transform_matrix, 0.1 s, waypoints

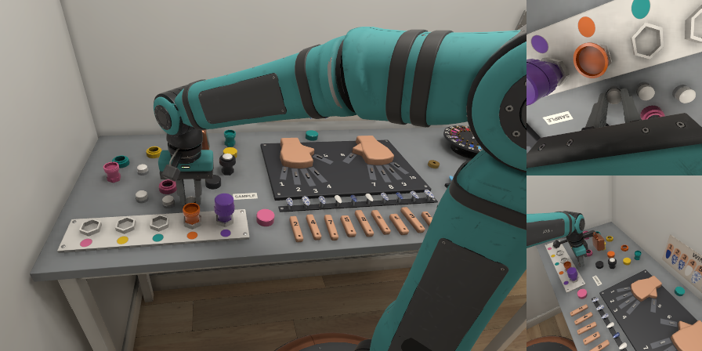R 355 424 22, 0 0 -100, -16 99 0, 24. Camera -226 234 527, 81 3 -59, 8 -100 5
matrix: -0.987 -0.162 0.003 0.355 -0.162 0.987 -0.001 0.424 -0.002 -0.001 -1.000 0.022; gripper: 0.024

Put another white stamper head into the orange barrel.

matrix: -0.988 -0.152 0.001 0.354 -0.152 0.988 -0.005 0.424 0.000 -0.005 -1.000 0.034; gripper: 0.021
